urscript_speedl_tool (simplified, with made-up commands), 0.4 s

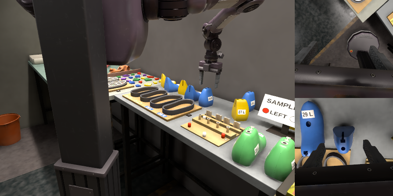R 328 309 1035, 0 100 0, 69 0 -73, 80. L -397 101 1176, 0 100 0, 97 0 -23, 110. Base. Camera 430, 0 35 94, 100 0 0

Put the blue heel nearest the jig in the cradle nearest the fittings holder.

right: speedl(in_tool([-0.015, 0.000, 0.145, -0.01, 0.00, 0.12]), a=5)
right: rq_move(70)
left: speedl(in_tool([0.000, 0.000, 0.000, 0.00, 0.00, 0.00]), a=5)
left: rq_move(0)
set_base([0.000, 0.000, 0.000])
